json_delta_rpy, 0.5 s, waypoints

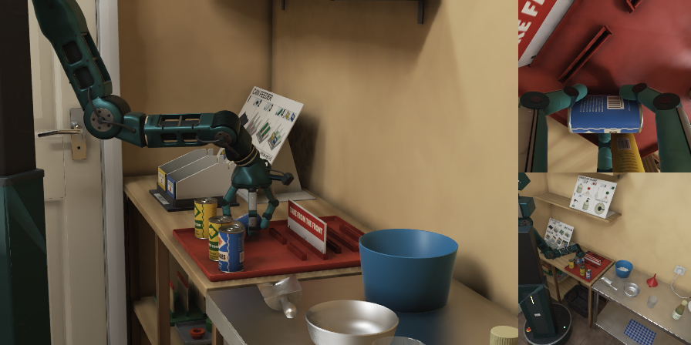R 307 -386 36, 0 0 -100, -91 42 0, 62, tips 0 -35 152, 27 16 153, -44 25 153. Base. Camera -1314 -1400 587, 83 51 -22, 52 -85 1

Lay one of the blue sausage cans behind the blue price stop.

{"arm": {"position": {"x": 0.2, "y": 0.3, "z": 11.8}, "grip": 0.24, "thumb": {"thumb_x": 0.0, "thumb_y": 18.2, "thumb_z": -5.4}, "index": {"index_x": -23.6, "index_y": -13.4, "index_z": -11.0}, "middle": {"middle_x": 26.2, "middle_y": -15.1, "middle_z": -6.5}}, "base": {"forward": -0.3, "left": 0.0, "turn_left": 0.0}}
